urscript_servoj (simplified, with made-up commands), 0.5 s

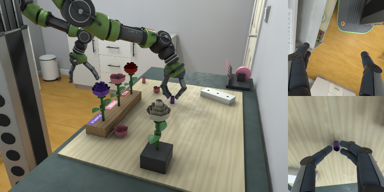R joints -26 24 50 -39 -53 -110, 598 -29 889, 0 1 -100, -90 43 0, 19, tips 0 -18 146, 12 18 146, -12 18 146. L joints -1 -39 108 0 -100 1, 142 221 868, 15 0 -99, -99 0 -15, 126, tips 0 75 145, 12 -74 147, -12 -74 147. Torso joints 831. Base. Camera 481 -947 1308, -1 91 -42, 100 1 0
right: servoj([-0.4523, 0.4170, 0.8691, -0.6734, -0.9231, -1.9279])
right: rq_move(217)
right: set_thumb([0.000, -0.018, 0.146])
right: set_index([0.012, 0.018, 0.146])
right: set_middle([-0.012, 0.018, 0.146])
left: servoj([-0.0116, -0.6872, 1.8870, 0.0036, -1.7450, 0.0132])
left: rq_move(0)
left: set_thumb([0.000, 0.075, 0.145])
left: set_index([0.012, -0.074, 0.147])
left: set_middle([-0.012, -0.074, 0.147])
set_torso([0.831])
set_base([0.000, 0.000, 0.0000])

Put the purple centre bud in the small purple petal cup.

right: servoj([-0.4533, 0.4234, 0.8529, -0.6803, -0.9187, -1.9177])
right: rq_move(235)
right: set_thumb([0.000, -0.015, 0.146])
right: set_index([0.012, 0.010, 0.146])
right: set_middle([-0.012, 0.016, 0.147])
set_base([0.000, 0.000, -0.0001])
